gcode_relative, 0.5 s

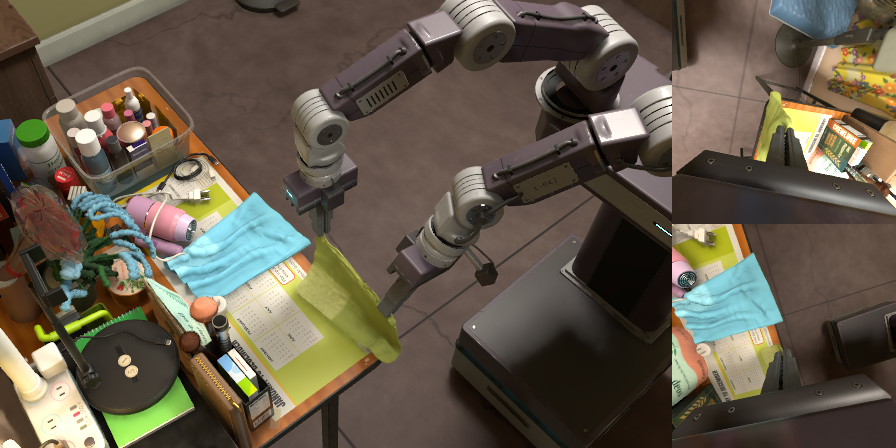R 546 -316 847, 1 0 -100, -99 12 -1, 2. L 562 -130 843, 40 -16 -90, 91 3 40, 3. Camera 1012 257 1905, -38 -43 -82, -76 65 0

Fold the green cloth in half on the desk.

T1 G91 G1 X55.3 Y-4.5 Z54.8 A-2.1 B-8.5 C0.2 S3.5
T2 G91 G1 X63.3 Y-5.6 Z47.1 A-2.6 B-4.5 C0.4 S6.0
